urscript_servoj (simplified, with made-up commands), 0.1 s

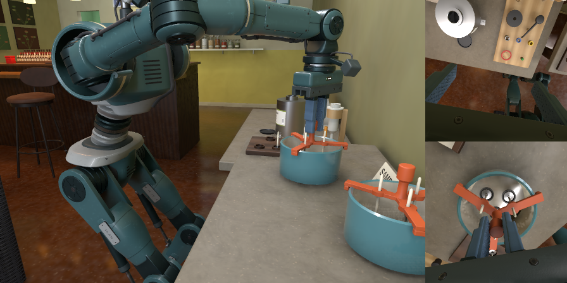R joints 108 26 -109 71 -71 85 -99, 563 -159 977, 1 1 -100, -64 -77 -1, 19. L joints -28 137 40 72 128 -104 14, 455 377 1193, 0 0 -100, 0 -100 0, 110. Torso joints 341. Base. Camera 513 -830 1148, -25 92 -31, 96 26 -1
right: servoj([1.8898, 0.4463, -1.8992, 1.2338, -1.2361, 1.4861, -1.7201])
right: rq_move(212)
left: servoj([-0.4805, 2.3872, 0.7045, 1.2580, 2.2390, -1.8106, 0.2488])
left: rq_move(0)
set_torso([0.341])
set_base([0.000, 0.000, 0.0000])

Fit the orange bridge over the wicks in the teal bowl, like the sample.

right: servoj([1.8844, 0.4463, -1.8977, 1.2278, -1.2312, 1.4863, -1.7256])
right: rq_move(189)
left: servoj([-0.4818, 2.3884, 0.7048, 1.2561, 2.2394, -1.8109, 0.2482])
